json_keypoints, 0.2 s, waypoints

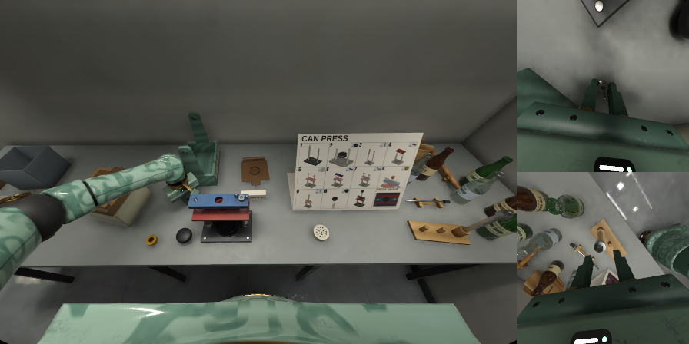R 340 -709 1013, -1 1 -100, -87 50 1, 38. L 479 276 795, 0 0 -100, -66 75 0, 20. Base. Head 0 52. Camera 122 0 1427, 62 0 -78, 0 -100 0
{"right": {"points": [341.1, -709.6, 1132.8, 365.3, -723.1, 1012.5, 315.1, -694.5, 1013.0]}, "left": {"points": [478.3, 276.5, 915.4, 465.5, 290.8, 795.3, 491.7, 261.2, 795.5]}, "base": [0.0, 0.0, 0.000], "head": [0.000, 0.899]}

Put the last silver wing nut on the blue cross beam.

{"right": {"points": [341.1, -709.5, 1132.8, 365.2, -723.0, 1012.6, 315.0, -694.4, 1013.1]}, "left": {"points": [478.1, 276.5, 915.5, 471.8, 283.5, 795.5, 485.2, 268.5, 795.6]}, "base": [0.0, -0.1, 0.000]}
